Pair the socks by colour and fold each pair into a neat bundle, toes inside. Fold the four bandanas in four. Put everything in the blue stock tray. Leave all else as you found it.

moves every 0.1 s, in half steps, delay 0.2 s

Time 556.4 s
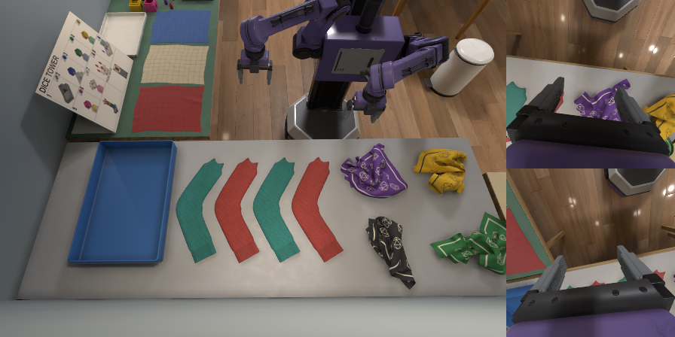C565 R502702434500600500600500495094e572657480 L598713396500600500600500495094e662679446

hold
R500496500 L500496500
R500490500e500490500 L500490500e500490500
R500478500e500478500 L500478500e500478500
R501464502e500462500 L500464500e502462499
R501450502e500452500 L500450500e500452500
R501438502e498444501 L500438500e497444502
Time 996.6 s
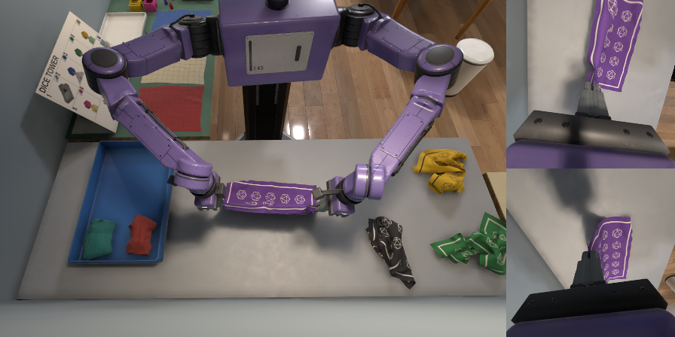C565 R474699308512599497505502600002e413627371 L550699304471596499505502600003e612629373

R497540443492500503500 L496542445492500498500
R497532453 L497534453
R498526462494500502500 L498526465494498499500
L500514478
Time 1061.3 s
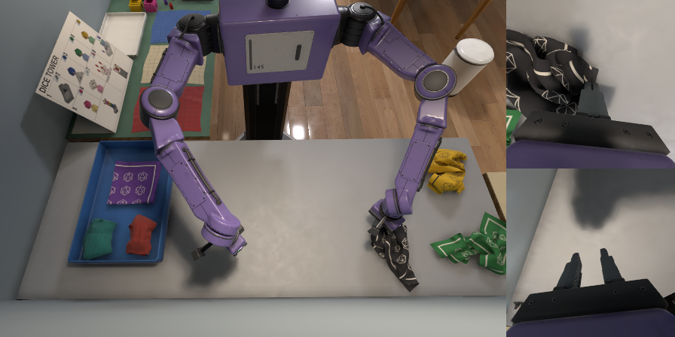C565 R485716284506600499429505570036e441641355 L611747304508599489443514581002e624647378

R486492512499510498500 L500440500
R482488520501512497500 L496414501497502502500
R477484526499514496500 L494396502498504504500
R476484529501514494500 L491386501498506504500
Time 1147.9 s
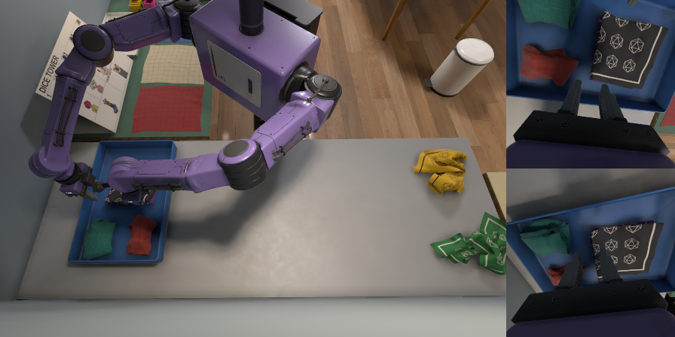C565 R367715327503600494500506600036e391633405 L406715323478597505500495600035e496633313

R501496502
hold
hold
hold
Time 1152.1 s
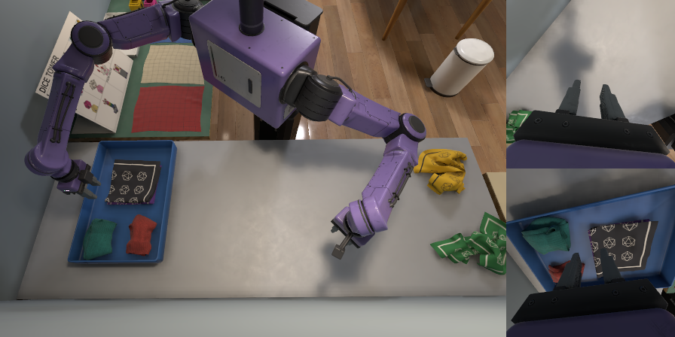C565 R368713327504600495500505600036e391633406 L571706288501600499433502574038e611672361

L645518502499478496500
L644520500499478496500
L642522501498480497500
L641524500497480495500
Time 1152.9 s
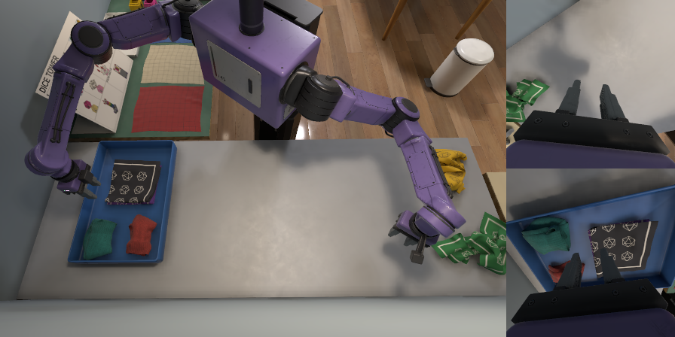C565 R367713327504600495500505600036e391633406 L616713288504600497417505556038e611673372

L632558501497484495500e492520479
L628562502497486495500e491522470
L619564500499486496500e490522461
L603558501499488496500e493516459
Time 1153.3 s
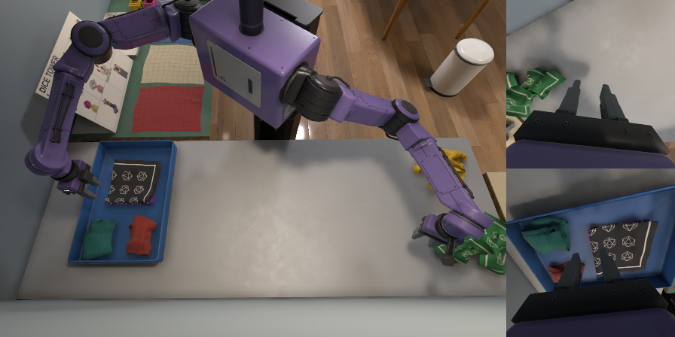C565 R367713327504600495500505600036e391633406 L638721288505600497413506548038e610675369

L583550501
L557534502498494497500
L533518502
hold
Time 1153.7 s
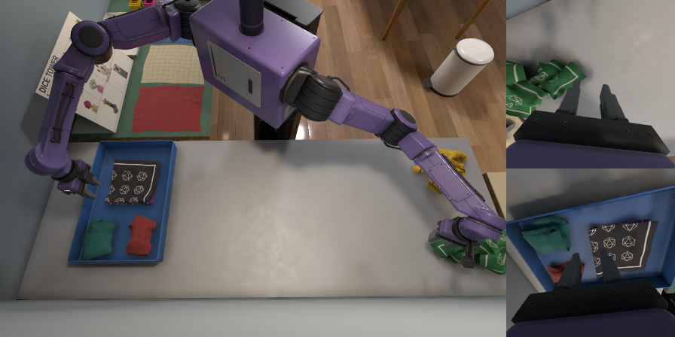C565 R368713327504600495500505600036e391633406 L654730288507600497410507543038e609677362

hold
hold
L501502502502500499503
L502508499
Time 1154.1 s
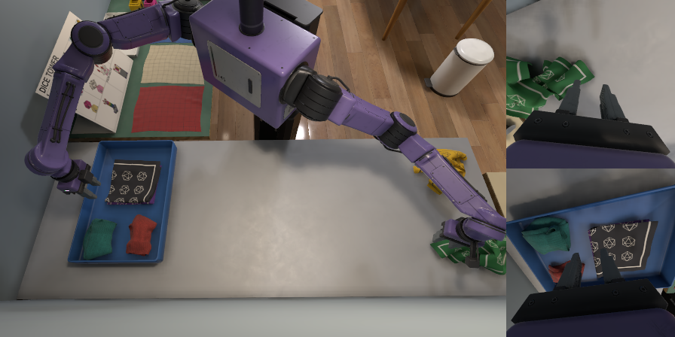C565 R367713327504600495500505600036e391633406 L657732288508600496409509542038e609677362

L502516499
L502526499
L502534499
L503542498499498503500
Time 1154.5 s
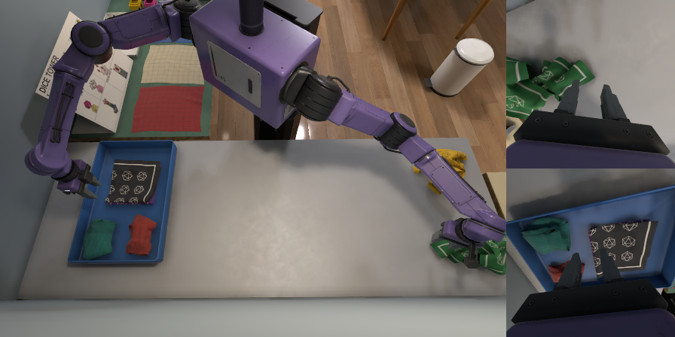C565 R367713327504600495500505600036e391633406 L657734288508600497410509542041e608678361

L503548498
L503548498
L503544498
L502534499500498500500
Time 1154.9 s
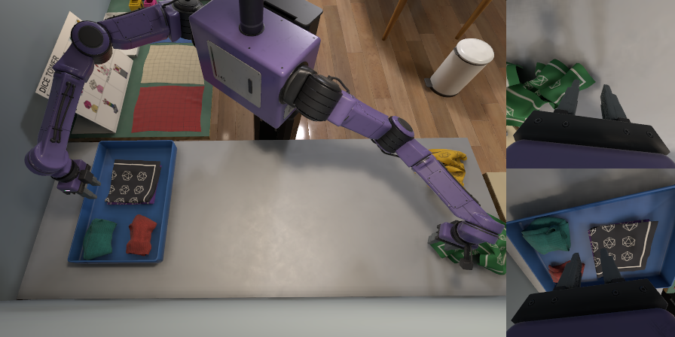C565 R367713327504600495500505600036e391633406 L657741287507600497409507541041e607680359

L502522499
L500514500
L500512500
hold
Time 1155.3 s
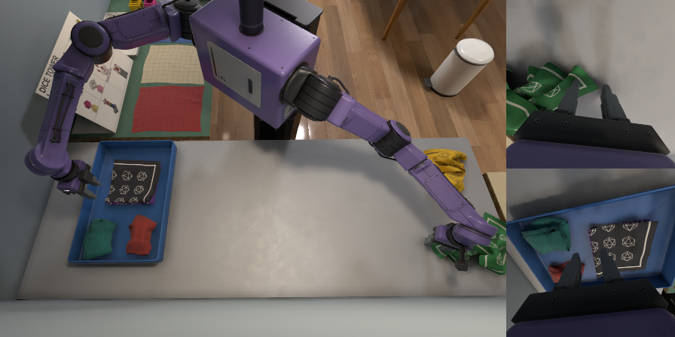C565 R367713327504600495500505600036e391633406 L658746287507600497409507540041e606682357

hold
hold
hold
L504502499500500500495
L506502498500500500489
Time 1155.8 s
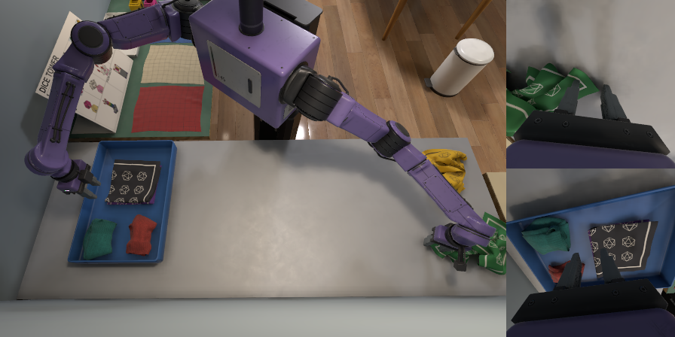C565 R367713327504600495500505600036e391633406 L658747287507600497409508540041e606682357

L508502497
L508502497499500498493
L509502496
L509502496499500498495
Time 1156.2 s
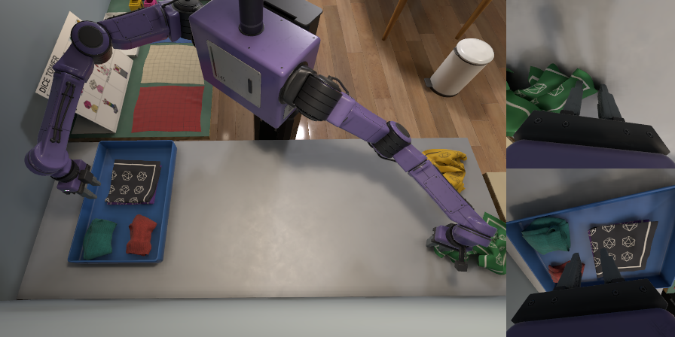C565 R367713327504600495500505600036e391633406 L659747287507600497409508540023e606682356

L509502496499500498500
L509502496501500497494
L509502496
L509502496501500497496
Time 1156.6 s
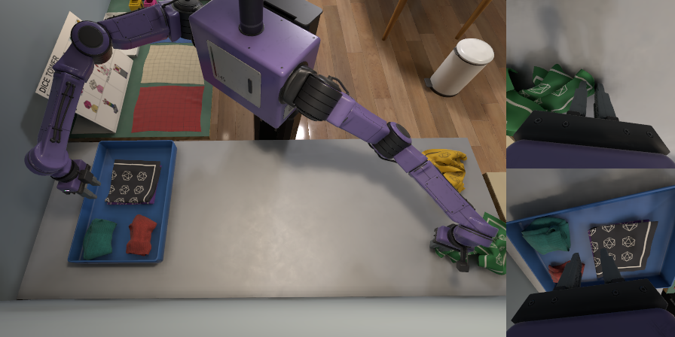C565 R367713327504600495500505600036e391633406 L660746286509600496409510540012e606681355

L509502496498500497500
L508502497498500497495
L510502498
L510502498499500498500
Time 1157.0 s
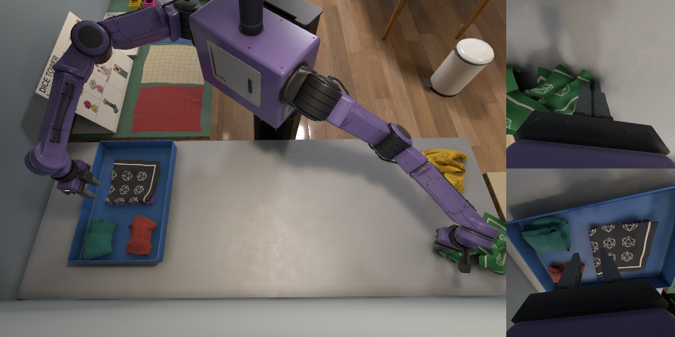C565 R367713327504600495500505600036e391633406 L661746285510599496409511540002e606681354

hold
hold
hold
L500502500
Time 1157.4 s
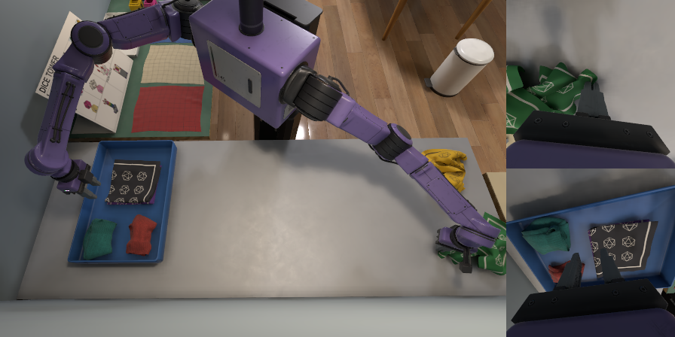C565 R367713327504600495500505600036e391633406 L662746285511599495409512540002e606681354

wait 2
L500484500
L498462501
L496432501499500498500
L491410501497502499500e518476529
L487392502497502499500e520470532
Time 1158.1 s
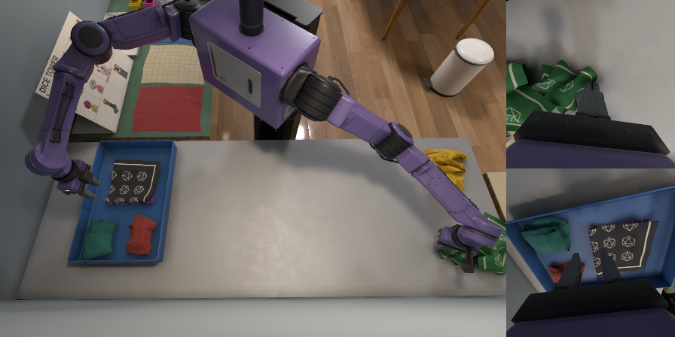C565 R368713327504600495500505600036e391633406 L662742285511599495409512540002e607679356

L482384503497502499500e520464532
L479380505497502499500e522460531
L476380504497504499500
L470382506498506501500
